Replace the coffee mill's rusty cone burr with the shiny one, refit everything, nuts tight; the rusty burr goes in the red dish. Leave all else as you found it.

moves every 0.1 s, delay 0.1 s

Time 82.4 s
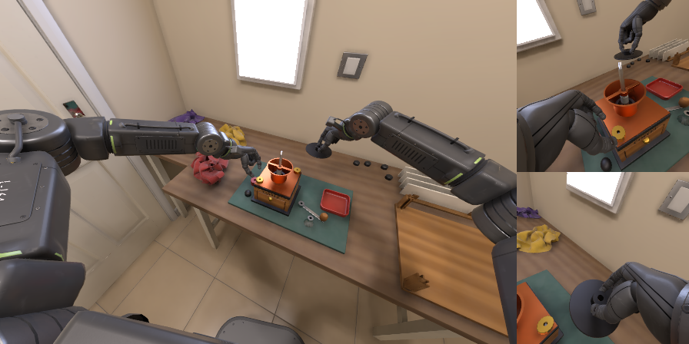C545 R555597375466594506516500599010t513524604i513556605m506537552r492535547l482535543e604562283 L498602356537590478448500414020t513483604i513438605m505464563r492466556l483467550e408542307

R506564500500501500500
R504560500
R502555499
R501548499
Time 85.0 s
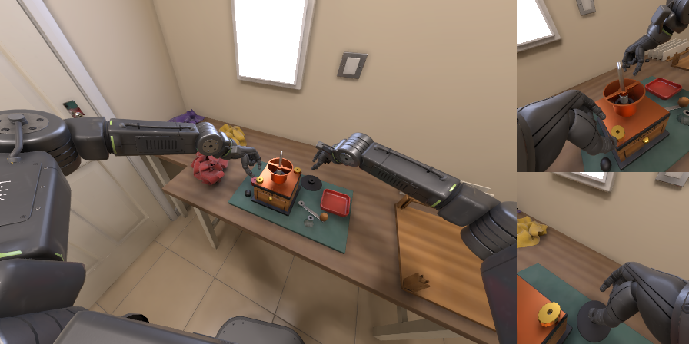C545 R550606371462592514534499594020t512517604i513562605m506537562r492534554l482534548e605566281 L498603356537590478448500414020t513483604i513438605m505464563r492466556l483467550e409542307

R476486485501506502500l500499502
R481493485500505502500
R485498485500504502500
R487500487500503502500
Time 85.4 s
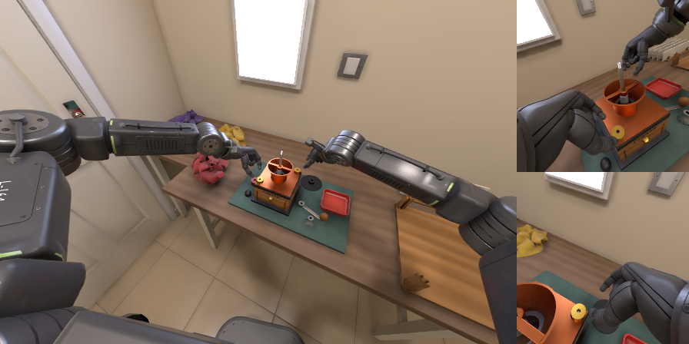C545 R543602366461591517540500591020t512517604i513562605m506537562r492534555l482533550e604566282 L498603356537590478448500414020t513483604i513438605m505464563r492466556l483467550e409542307

R492500491500502501500
R496500495
hold
hold
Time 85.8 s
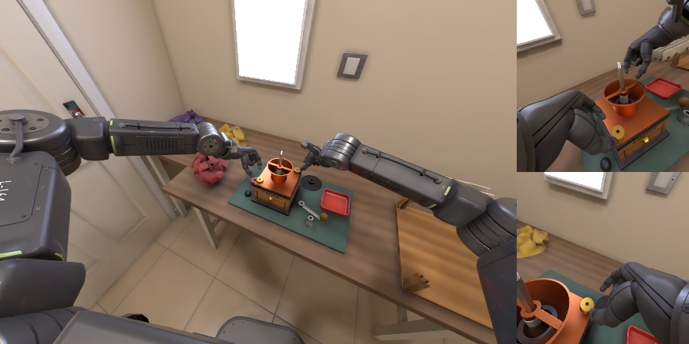C545 R541603364461590518542500591020t512517604i513562605m506537562r492534555l482533550e604567282 L498603356537590478448500414020t513483604i513438605m505464563r492466556l483467550e409542307

hold
R498505500 L503505497
R495511501 L505511496
R493516502 L508517494
R492518502 L508518494
